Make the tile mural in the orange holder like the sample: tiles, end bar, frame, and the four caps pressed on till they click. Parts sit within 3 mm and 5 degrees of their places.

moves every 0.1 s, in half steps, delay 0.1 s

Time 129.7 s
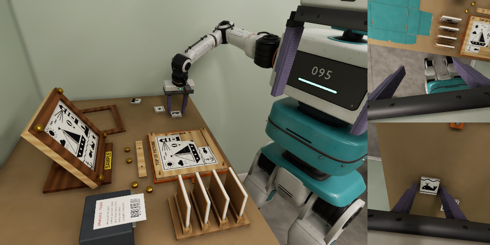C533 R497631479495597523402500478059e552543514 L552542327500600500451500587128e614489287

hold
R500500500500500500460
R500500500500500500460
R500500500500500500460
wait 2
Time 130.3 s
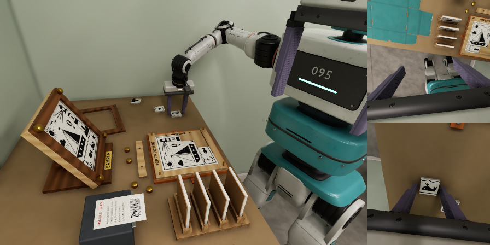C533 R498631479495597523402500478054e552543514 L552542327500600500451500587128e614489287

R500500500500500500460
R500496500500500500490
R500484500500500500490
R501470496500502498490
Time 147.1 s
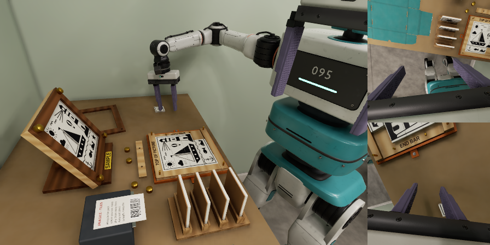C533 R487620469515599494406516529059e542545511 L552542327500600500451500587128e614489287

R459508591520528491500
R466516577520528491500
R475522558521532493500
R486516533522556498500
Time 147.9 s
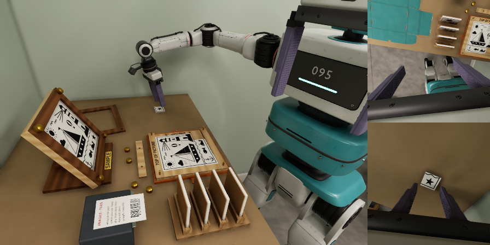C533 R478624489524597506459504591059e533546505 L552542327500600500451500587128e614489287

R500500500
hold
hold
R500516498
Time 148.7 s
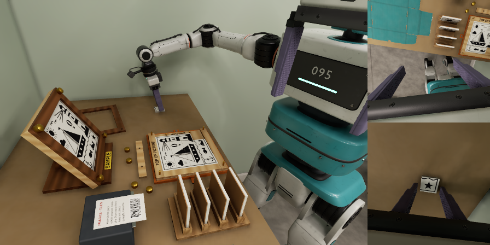C533 R478629489523597506474500597059e533546505 L552542327500600500451500587128e614489287

R500510500
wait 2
R500500500500500500460
R500500500500500500460
R500500500500500500460
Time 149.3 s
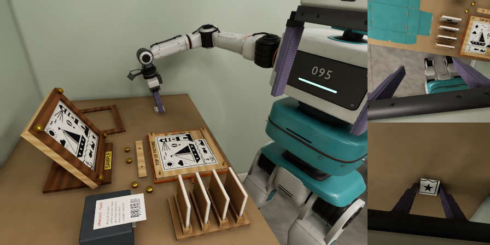C533 R478631489523597506474500597059e532547505 L552542327500600500451500587128e614489287

hold
R500500500500500500460
R500500500500500500490
R500498500500500500490
R500484500500500500490
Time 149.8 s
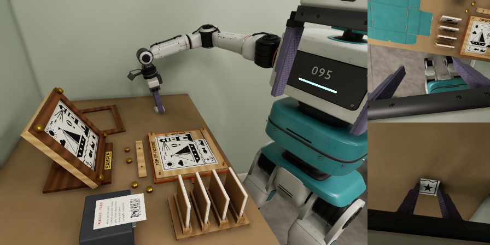C533 R478631489523597506474500597047e532547505 L552542327500600500451500587128e614489287

R503468495
R518456475499502496500
R535450452498502492500
R547450432498502492500
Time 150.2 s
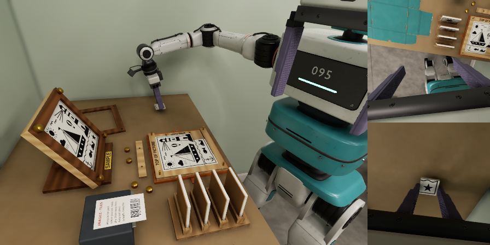C533 R480625487524597506475500597047e534546506 L552542327500600500451500587128e614489287

R555458422498502492500
R559474417496502493500
R562490412496502493500
R564500410498502490500
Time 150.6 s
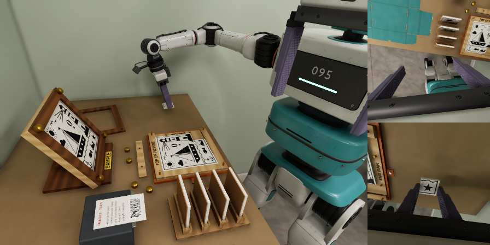C533 R491616470528596504476503597047e536545507 L552542327500600500451500587128e614489287

R563502408496502491500
R563500408496502493500
R564500410496502493500
R564502410496502491500
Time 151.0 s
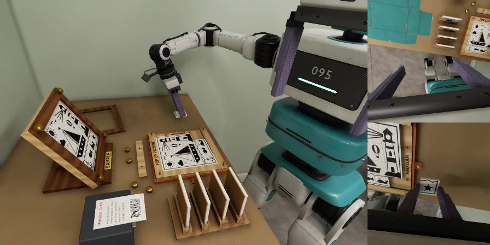C533 R505616451533594503478505597047e533546505 L552542327500600500451500587128e614489287

R560506412496502491500e464500472 Le502500500
R552514427496502493500
R538518445497502495500
R523514469
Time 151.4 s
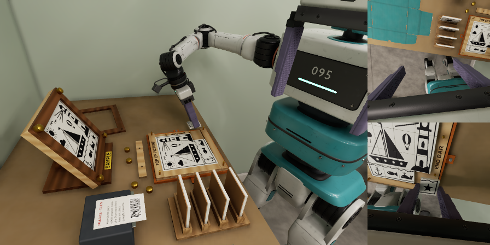C533 R518618433538592500479508597047e525546499 L552542327500600500451500587128e614489287

hold
hold
R498500500
hold
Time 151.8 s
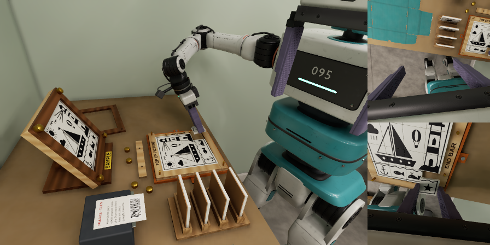C533 R521619429540592499480510597047e523547498 L552542327500600500451500587128e614489287

hold
R498518500500500498504
R498532500
R498532500
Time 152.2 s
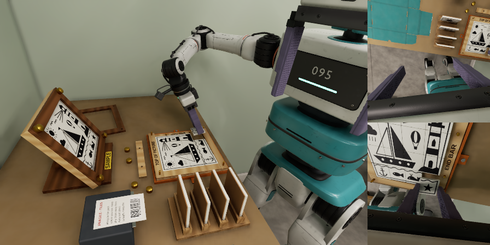C533 R520622429541591499480510597047e523547497 L552542327500600500451500587128e614489287

R498524499
R498514499
R496506499500500502500
R496504499499500511500
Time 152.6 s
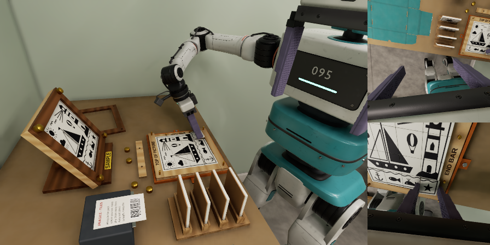C533 R520627429541591499480510597047e522548496 L552542327500600500451500587128e614489287

R496506499496500517500
R496506499495500520500
R496504499495500520500
R496504499497500513500
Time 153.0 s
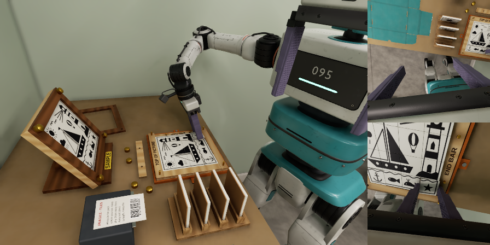C533 R520627429530595497478510597047e525548499 L552542327500600500451500587128e614489287

R496502499499500504510
R496500499499500502506
hold
hold
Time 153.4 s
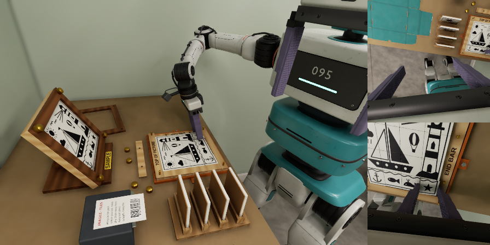C533 R520628429526596496478510597047e527548501 L552542327500600500451500587128e614489287

R498500499500500500500
R500500500
R500500500
R501500496
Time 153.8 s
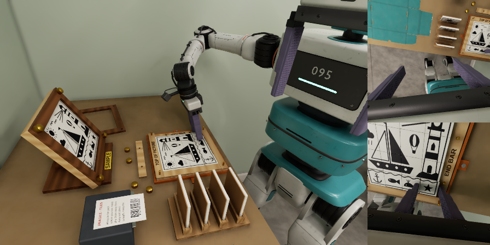C533 R520628428526596496478510597053e527548500 L552542327500600500451500587128e614489287

R502500491
R500500492
hold
hold
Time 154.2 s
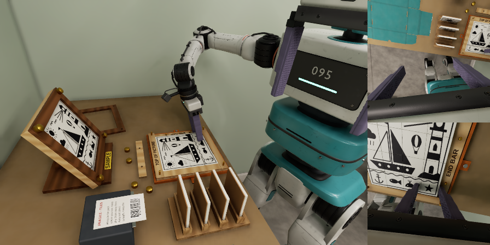C533 R520628427526596497478509597053e526548500 L552542327500600500451500587128e614489287

R500484502
R496468501498498500479
R470464487497486505500
R441470470494472510500
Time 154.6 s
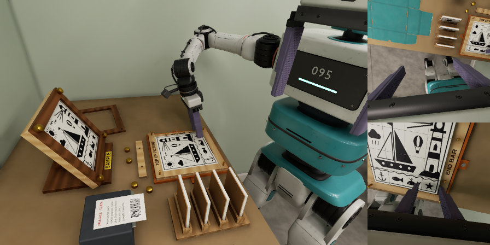C533 R520624427526597496478510597053e526547500 L552542327500600500451500587128e614489287

R421484456495466512500e449496453
R411496450495466514500e446494443
R407500449496466516500
R407500449495466514500
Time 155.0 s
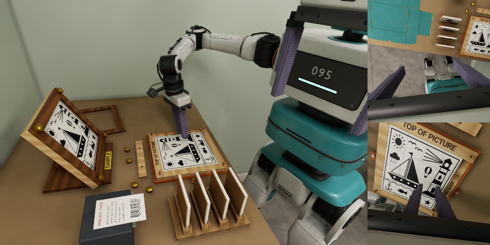C533 R501620417518598498452511587032e517546491 L552542327500600500451500587128e614489287

R407500449497466513500
R407502449497466513500
R407504449498466515500
R410508453500466515500e468498432
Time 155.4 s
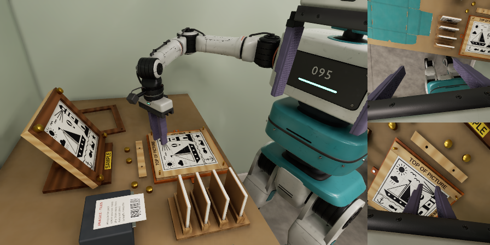C533 R481620406510600499430507571032e507547476 L552542327500600500451500587128e614489287

R424516459500466515500e478500444
R441520470499460513500e485506458
R467518486500436508500e492502477
R489508497499410504500
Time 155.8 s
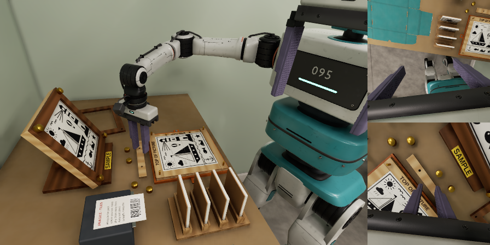C533 R466624398501600501411501547032e502548464 L552542327500600500451500587128e614489287

R498500500499396502500
R500500502498400500500
R502500500500438500500
R500500500
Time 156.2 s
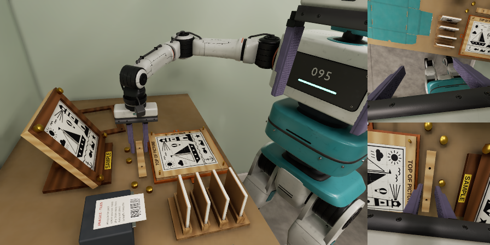C533 R466624398500600500403500477032e502548463 L552542327500600500451500587128e614489287

hold
R500500500500500500500
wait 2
R502518500500506500500
R504534499500510500500
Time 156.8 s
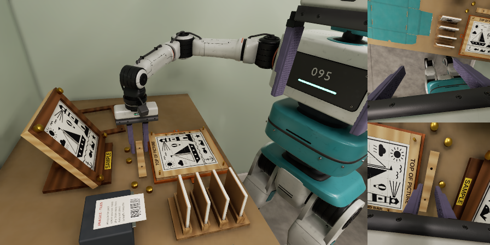C533 R466624398500600500403500474032e502548463 L552542327500600500451500587128e614489287

R502534501
R500526500
R500518500
R500510500e500496498
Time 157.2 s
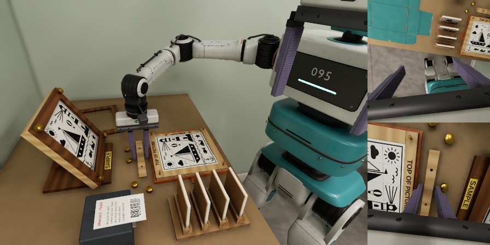C533 R466631398500600500402500478032e502551463 L552542327500600500451500587128e614489287

R500504500
hold
hold
R500500500500500500468
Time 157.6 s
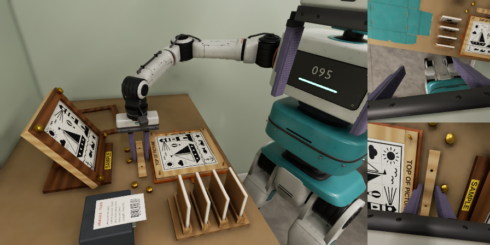C533 R466632398500600500402500478032e502551462 L552542327500600500451500587128e614489287

hold
hold
hold
hold
hold
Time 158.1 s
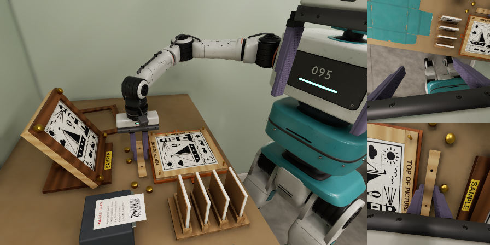C533 R466632398500600500402500478024e502551462 L552542327500600500451500587128e614489287

R500496500
R500484500
R504470501500504500500
R530462505500516500500
R556460509500528500500
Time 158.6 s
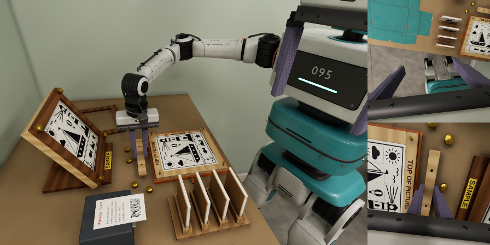C533 R467629398500600500402500479024e502549463 L552542327500600500451500587128e614489287

R572458517500534500500
R581462525500534498500
R582474539500534498500
R577488553501536498500
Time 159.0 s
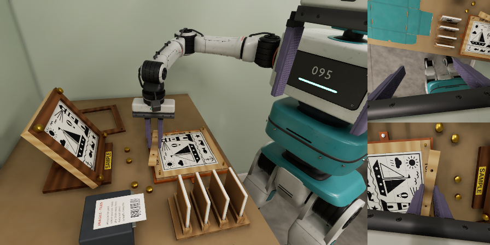C533 R481620402499600500400499502024e506547473 L552542327500600500451500587128e614489287

R567498568501536498500
R555502579499536496500
R541506587499536496500
R528510588501534498500
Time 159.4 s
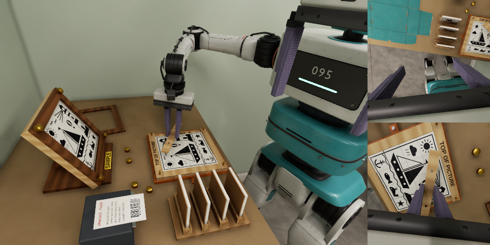C533 R496618416499600500404499529024e515546489 L552542327500600500451500587128e614489287

R517516576502534500500
R509518560502540500500
R502512532502562500500
R499504511500586500500
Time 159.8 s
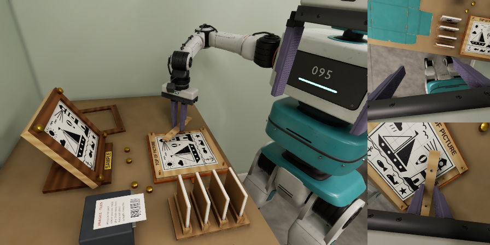C533 R500621432500600500416500555024e528546501 L552542327500600500451500587128e614489287

R498500500500598500500
R500500500500594500500
R500500500500560500500
hold
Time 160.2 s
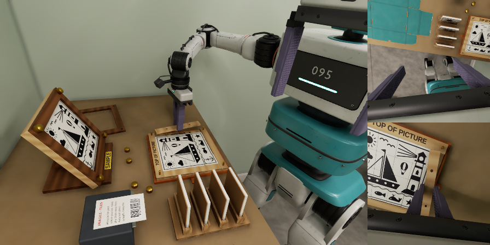C533 R500622433500600500469500595024e529546502 L552542327500600500451500587128e614489287

hold
R500500500500500500500
hold
R500502500500500500504
R500514500
R500526500500500498500
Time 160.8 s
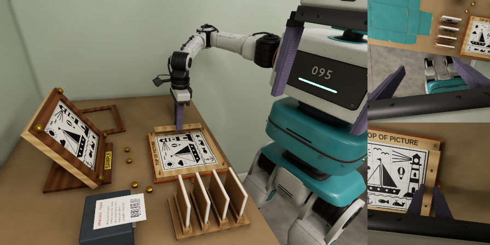C533 R500622433500600500479500598024e529546502 L552542327500600500451500587128e614489287

R500524500
R500514500
R500508498
R500506498
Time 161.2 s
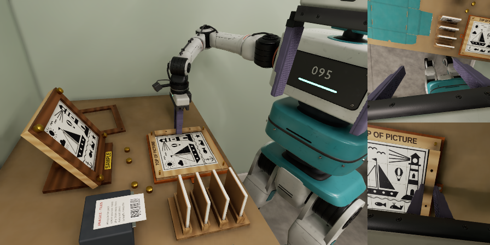C533 R500627434501600500479500598024e528547502 L552542327500600500451500587128e614489287

R500506500
hold
R500504500
hold
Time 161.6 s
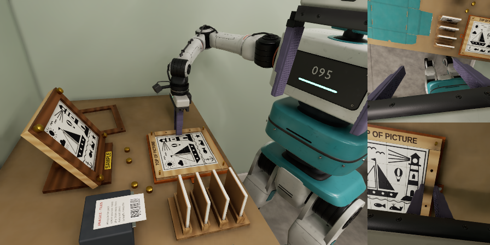C533 R500628433501600500478500598024e528547502 L552542327500600500451500587128e614489287

hold
R500500500500500500510
R500500500500500500507
hold
hold
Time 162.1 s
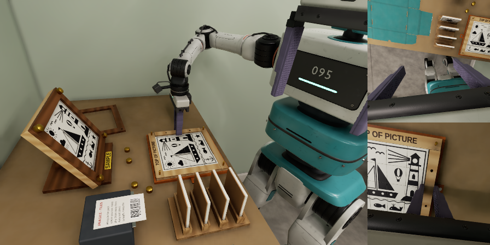C533 R500628433501600500479500598033e528547502 L552542327500600500451500587128e614489287

R500496500
R500478502
R500462500
R500472500
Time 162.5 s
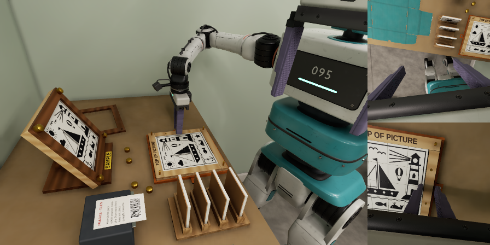C533 R500625433501600500479500598031e529547502 L552542327500600500451500587128e614489287

hold
R500500500
hold
R496498501500500500504
R478490510500498502500
